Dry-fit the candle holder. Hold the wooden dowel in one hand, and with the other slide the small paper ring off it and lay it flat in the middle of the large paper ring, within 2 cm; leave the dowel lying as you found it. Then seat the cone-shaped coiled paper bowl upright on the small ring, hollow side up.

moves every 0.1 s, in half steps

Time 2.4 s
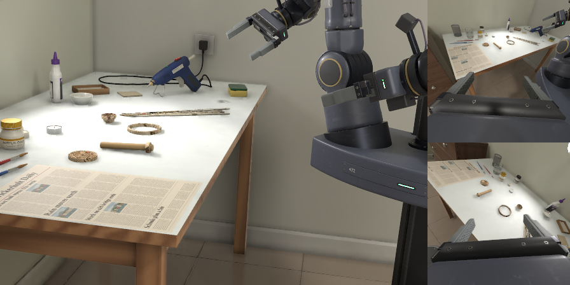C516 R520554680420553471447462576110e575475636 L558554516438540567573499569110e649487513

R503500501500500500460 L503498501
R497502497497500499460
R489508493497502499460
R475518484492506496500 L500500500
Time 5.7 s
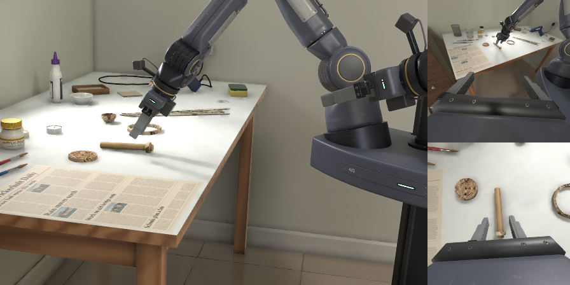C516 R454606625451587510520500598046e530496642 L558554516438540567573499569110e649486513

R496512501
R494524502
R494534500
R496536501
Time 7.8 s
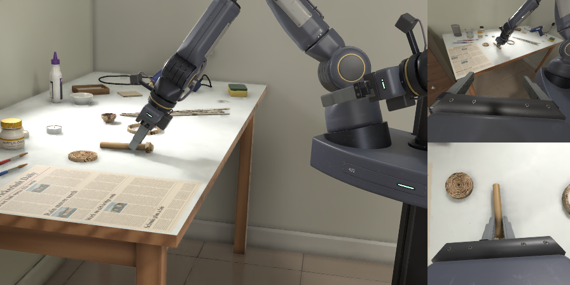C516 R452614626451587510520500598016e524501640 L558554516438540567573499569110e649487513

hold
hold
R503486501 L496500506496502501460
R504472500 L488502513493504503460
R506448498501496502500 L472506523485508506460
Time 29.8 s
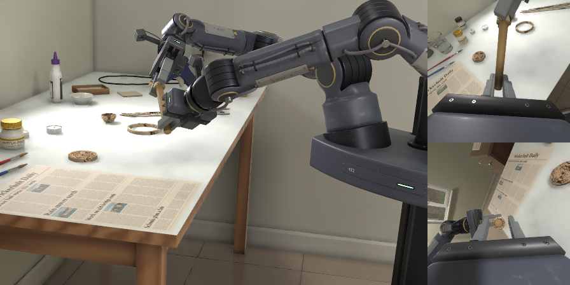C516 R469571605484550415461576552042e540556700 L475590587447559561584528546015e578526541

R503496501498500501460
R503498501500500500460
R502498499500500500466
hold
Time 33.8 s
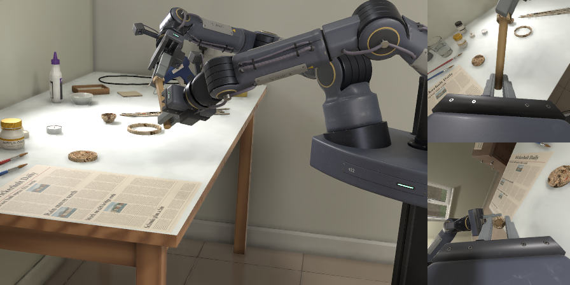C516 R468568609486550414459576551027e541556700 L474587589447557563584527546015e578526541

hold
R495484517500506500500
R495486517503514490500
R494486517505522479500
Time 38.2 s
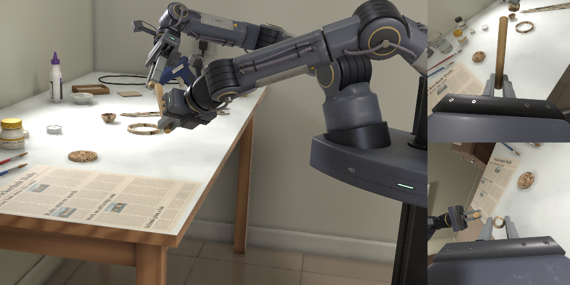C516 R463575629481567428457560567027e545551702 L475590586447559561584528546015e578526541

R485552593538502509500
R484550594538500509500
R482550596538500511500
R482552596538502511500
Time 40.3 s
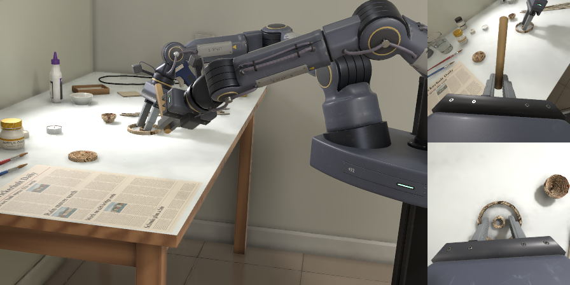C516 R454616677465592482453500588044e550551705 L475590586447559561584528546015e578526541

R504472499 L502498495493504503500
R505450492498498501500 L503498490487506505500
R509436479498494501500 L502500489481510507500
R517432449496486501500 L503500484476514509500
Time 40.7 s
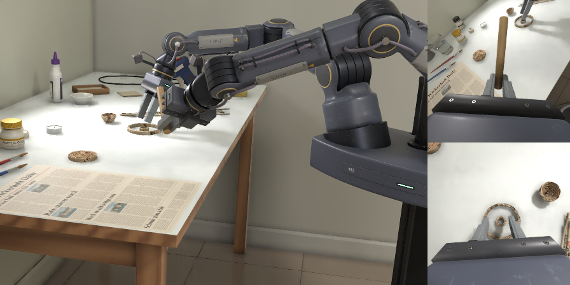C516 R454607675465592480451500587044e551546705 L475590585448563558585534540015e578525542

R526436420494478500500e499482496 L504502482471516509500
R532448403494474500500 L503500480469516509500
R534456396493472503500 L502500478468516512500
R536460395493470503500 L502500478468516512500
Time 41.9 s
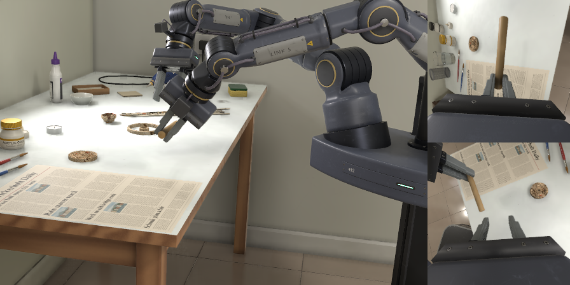C516 R474580612484586451410508543044e538540696 L474591572448580528578559479015e580520551

R534466398493472503500 L502498493491504503500
R530488410494478502500 L503496497496502501500
R521514430496484501500
R512528457
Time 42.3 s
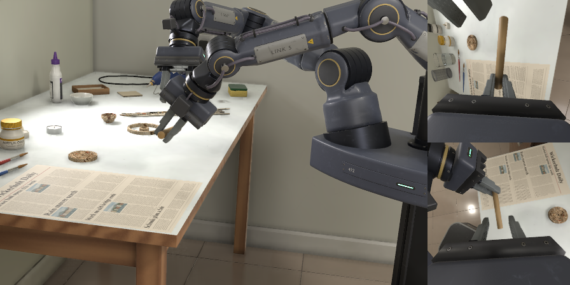C516 R479577595491584446404508528044e528540689 L474591571447581526577559474015e580519551

R505526479498496501500 L503498501
R504514494
hold
hold
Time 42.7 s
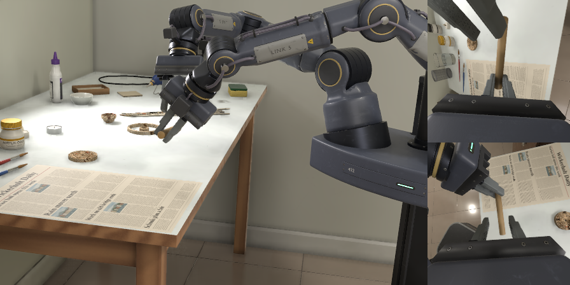C516 R480581590493583445403508525044e527542688 L474591571447581526577559474015e580519552

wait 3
R500498500
hold
hold
R503498501
hold
R502500499500500500496
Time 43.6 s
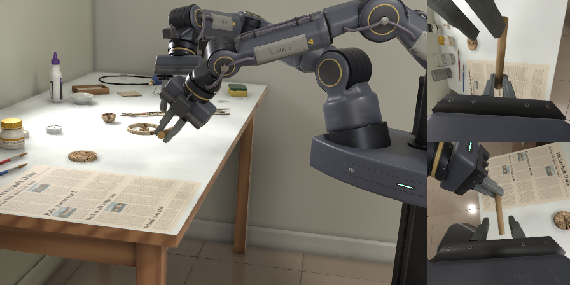C516 R480581590492583445404508525044e527542688 L474591571447581526577559474015e580519551

R503508497498500501500
R502520493
R500536489498498501500
R501544485496496501500
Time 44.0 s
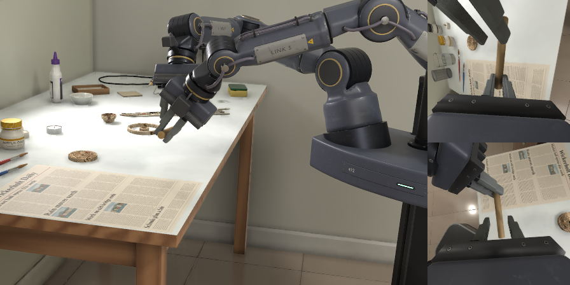C516 R479587589493582444403508524040e526545688 L474591571447581526577559474015e580519551

R501540487496496501500
R501528491
R500512496500498500500
hold
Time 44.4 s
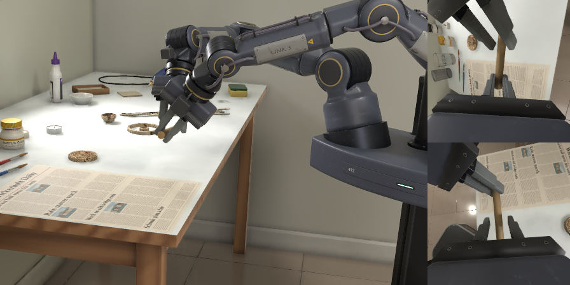C516 R479593587494582443403508522040e524549687 L474591571447581526577559474015e580519551

hold
R504498500500500500460
hold
hold
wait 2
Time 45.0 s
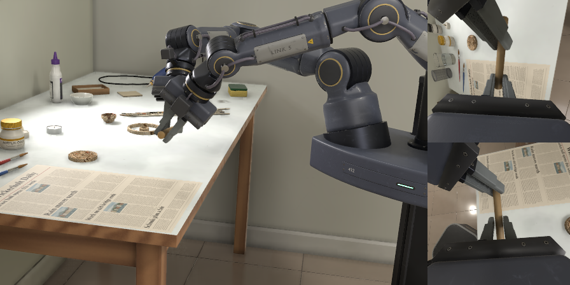C516 R479593587494582443403508522017e524549687 L474591571447581526577559474015e580519551

hold
hold
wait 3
L502498499499500503531
hold
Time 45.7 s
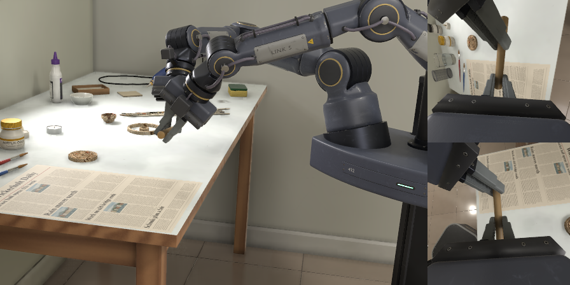C516 R479593587494582442403508522015e524549687 L474591571447580526576559474016e580519551

L502498499500500500500
hold
hold
hold
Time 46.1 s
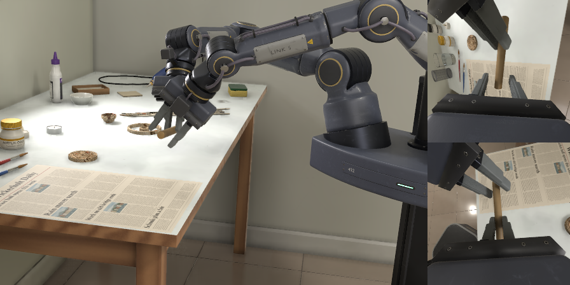C516 R479593587494582443403508522015e524549687 L474591571447581526577559474046e580519551

L506494500
L510488498
R501498502501502502500 L520476497
R498498505501506502500 L530464493
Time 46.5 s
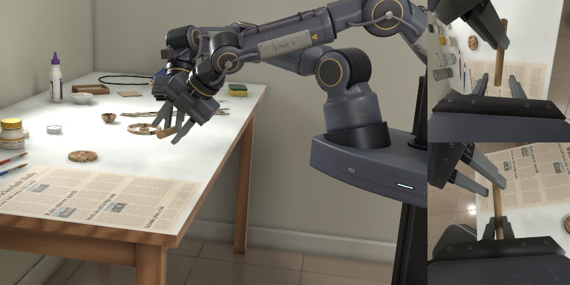C516 R479593587493582443403508523015e524549687 L476588570447581526577559474046e581517551

R493500511500514500500 L543458484
R489502517502522499500 L562464471
R483506523504528499500 L574476458
R480506527504534499500e515484512 L578488452
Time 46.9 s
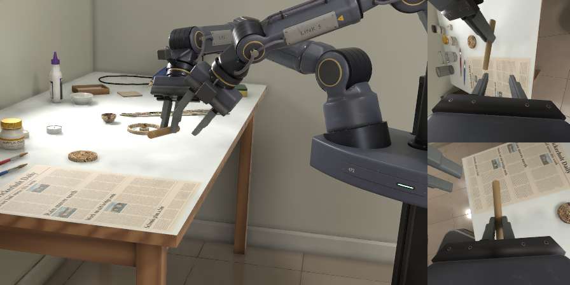C516 R476594591484583446408508539015e526546689 L489582564447580526576559474046e591504546

R478508532504538499500e517478511 L574496451
R478506532502538499500 L562500460
R476506534504538499500 L547500472
R478508534504538499500 L532498482
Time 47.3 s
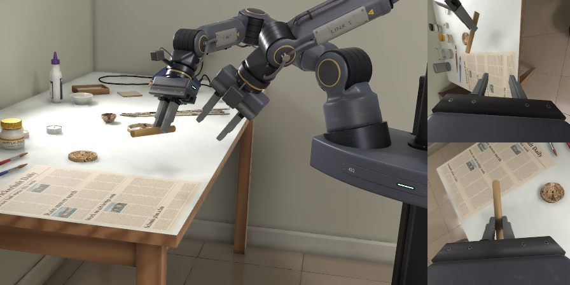C516 R471596598472584454423508563015e530540690 L501582556447580526576559474046e600497538

R478508534504538500500 L517498489
R478508534504540500500
R478506534504540499500e504472492
R479506536504540499500e502478493
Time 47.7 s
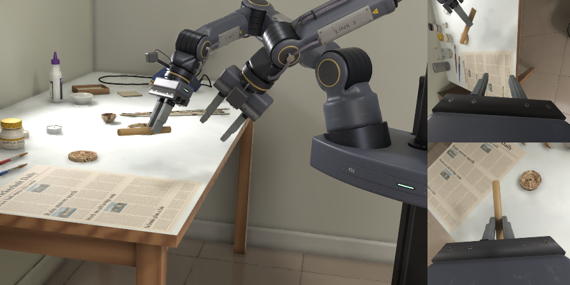C516 R465598605461586467444507583015e531533689 L502582555447581526577559474046e601496537

R479506536504538499500
R479508536504538499500
R478508534504538499500
R481506535504540500500
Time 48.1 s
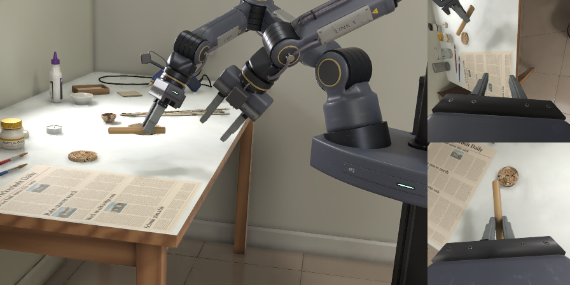C516 R461600612455587479465505594015e531529686 L502582555447581526577559474046e601496537

R482506537504540500500
R482506537504540499500e486498484
R481508535504540499500
R481508535504540499500
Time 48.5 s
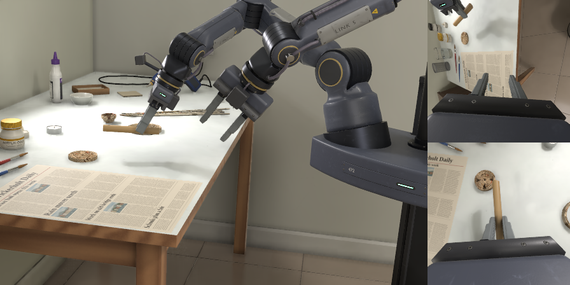C516 R456602620452588497497502600015e528527683 L502582555447581526577559474046e601496537

R483514534504536499500 L504498499
R486532531504534499500
R490548525502526499500
R496552512502514499500
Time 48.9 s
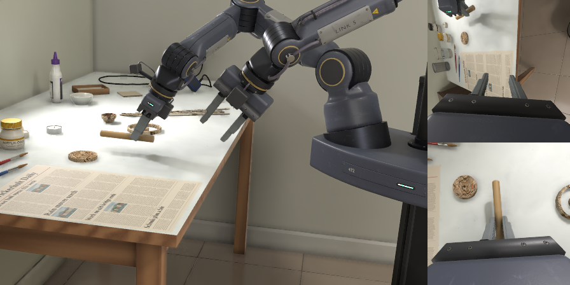C516 R453610626453588509519500598015e524529680 L502582555447581526577559474046e601496537

R500546504e482536498
R502530499
R504516499501500502519
hold
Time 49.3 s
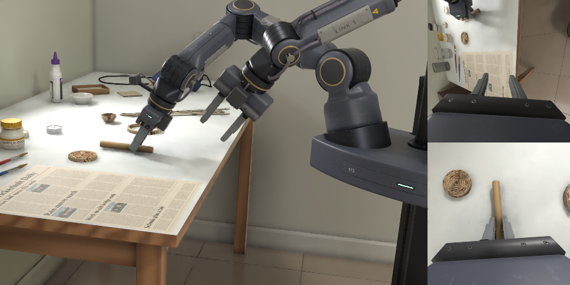C516 R453615626453588510520500598015e522534680 L502582555447581526577559474046e601496537

hold
hold
hold
hold
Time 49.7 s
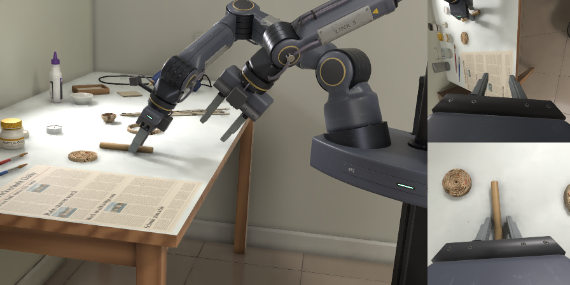C516 R453616626453588510520500598034e522534680 L502582555447581526577559474046e601496537

hold
hold
R503486501
R503472501
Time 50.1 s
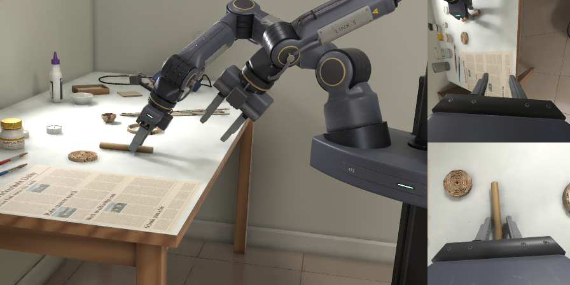C516 R453614626453588510520500598034e522534680 L502582555447581526577559474046e601496537

R505450502
R505434507500502500500
R495430532499506498500e528464511
R482438562497512499532e533474520
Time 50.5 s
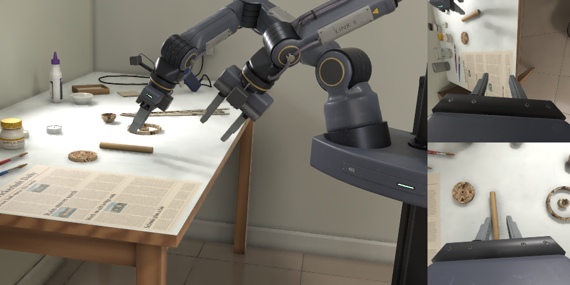C516 R452602630454588511523500597034e526526680 L502582555447581526577559474046e601496537

R471460590497518499500e531490525
R467482600499518498500
R466494604499518498500
R464496605499520498500
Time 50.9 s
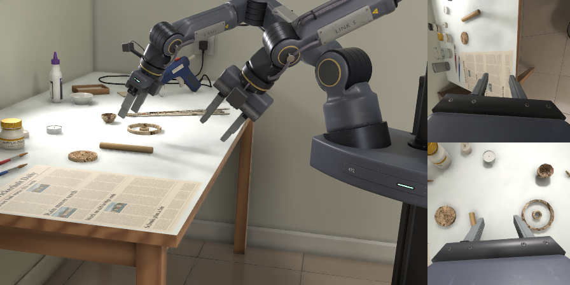C516 R446598648457589515534501594066e532525685 L502582555447581526577559474046e601496537

R464496605500520500500e504520516
R463496608500520500500e499526513
R464496605499520498500e497526510
R465496607499520498500e491526503
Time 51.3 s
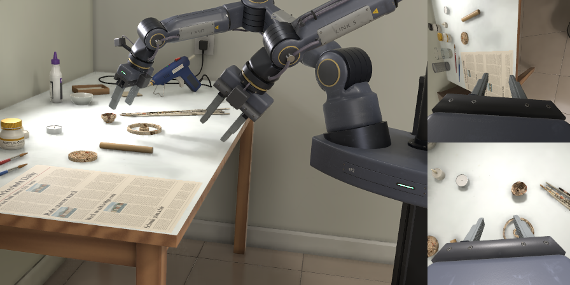C516 R437598673461590521549501587066e532530688 L502582555447581526577559474046e601496537

R465498602500518500500e485530501
R465502601502518499500e477536496
R466514581502514499500
R469526561500510500500
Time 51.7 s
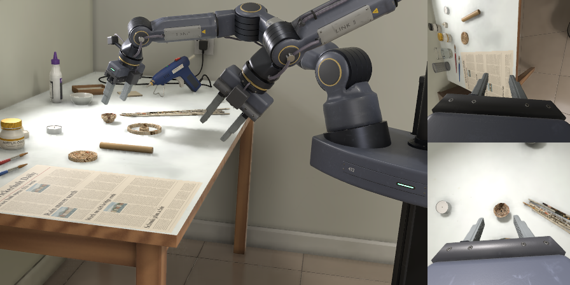C516 R429600693465590525558500581066e528537687 L502582555447581526577559474046e601496537

R479528536
R487522518
R496510506
hold
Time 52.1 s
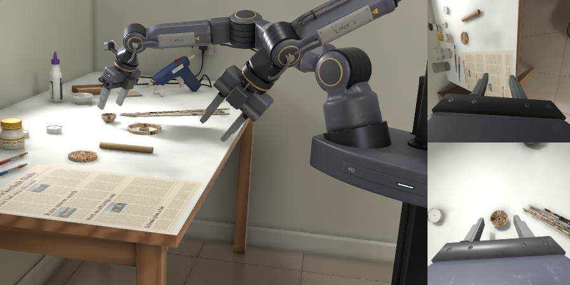C516 R426604696465590525559500581066e525542686 L502582555447581526577559474046e601496537

R502498499
R502498499
R502500499500502500493
R501506502
R498514505501500502500
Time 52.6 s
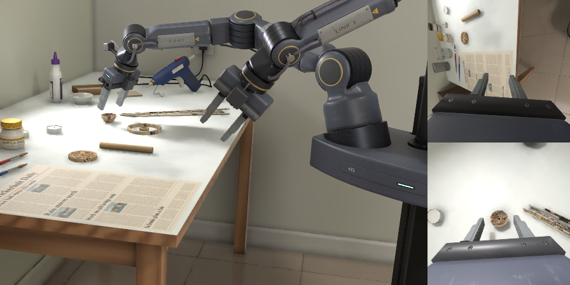C516 R426605696465590526560500580066e525542686 L502582555447581526577559474046e601496537

R496528508503500503500
R498536505
R499532503
R501522502
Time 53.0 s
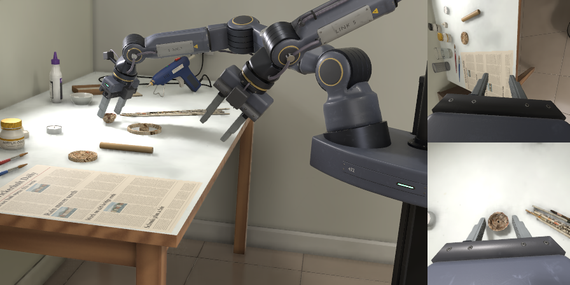C516 R425612698464589527560500580059e524546686 L502582555447581526577559474046e601496537

R502508499
hold
hold
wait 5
R504496500501500502497
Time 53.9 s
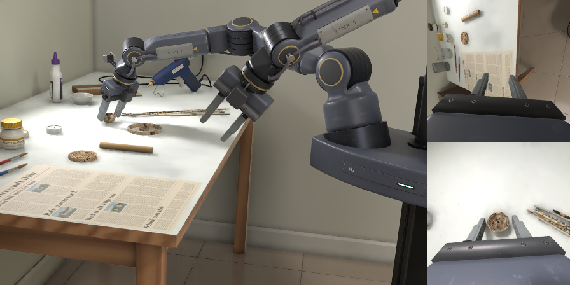C516 R425614698464589527560500580059e523547686 L502582555447581526577559474046e601496537

hold
hold
R502498499500500500497
hold
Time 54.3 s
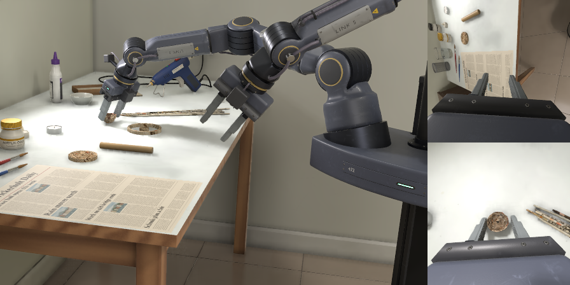C516 R425613698464589527560500580053e524546686 L502582555447581526577559474046e601496537

R502498499500500500497
hold
R502496499498500501497
hold
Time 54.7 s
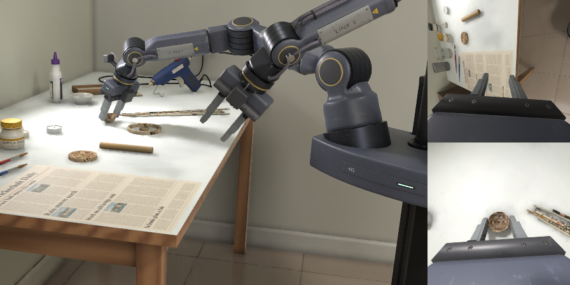C516 R425613698464589527560500580048e524547686 L502582555447581526577559474046e601496537

R503498501500500500497
R502498499
hold
hold
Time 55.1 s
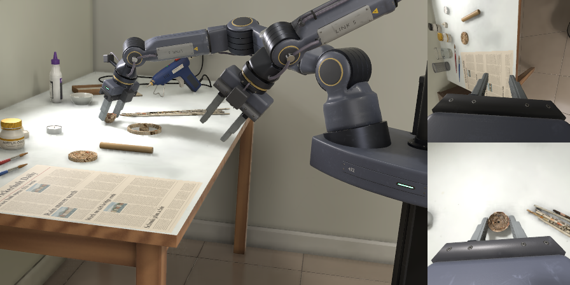C516 R425613698464589527560500580047e524547686 L502582555447581526577559474046e601496537

hold
R504486500
R504472499
R509454495500502500500
R515446490
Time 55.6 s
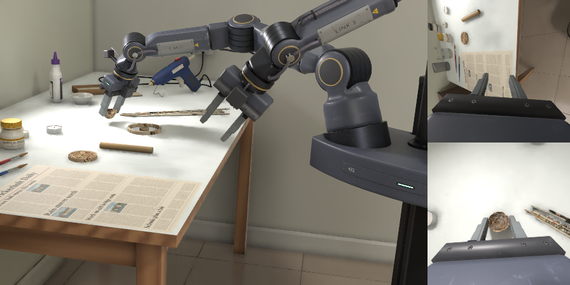C516 R426609697464589527560500580047e524544686 L502582555447581526577559474046e601496537

R518452491500502500500
R516468492500502500500
R509484497
R506494498
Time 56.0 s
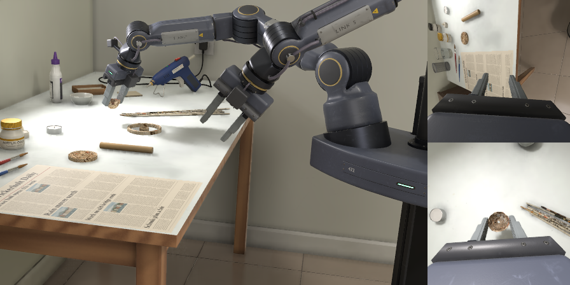C516 R428602695464589528561500579047e527538687 L502582555447581526577559474046e601496537

hold
hold
R509490495500502500500
R520484486
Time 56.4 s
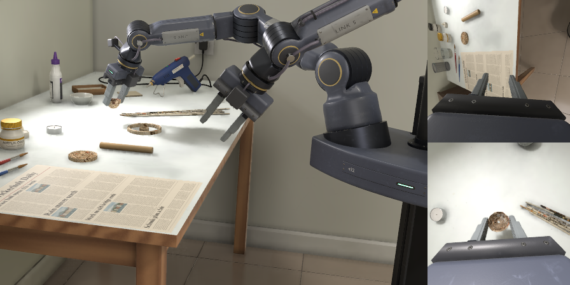C516 R429601695465589528562500579047e527538687 L502582555447581526577559474046e601496537

R540478475500506500500e526474512
R559480463500510500500
R579486447500512500500
R588498439500512500500
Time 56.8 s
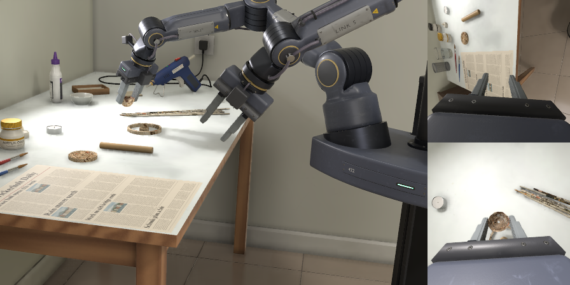C516 R442598686466589531567500574047e534529689 L502582555447581526577559474046e602496537

R582522444500512500500
R567544456499510498500e513492506
R541554472497506499500e499516509
R519550489e492524507
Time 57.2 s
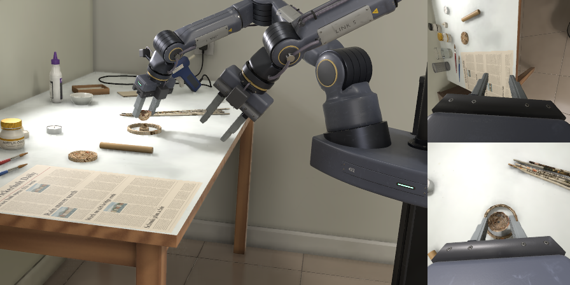C516 R453605678468589532571500570047e538525691 L502582555447581526577559474046e601496537

R507536495e491522503
R502520499
R503508501
R503500501
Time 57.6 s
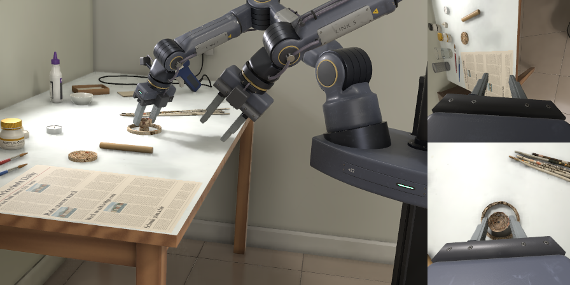C516 R454611678468589532571500570047e537528691 L502582555447581526577559474046e601496537

hold
hold
R502498499500500500515
hold
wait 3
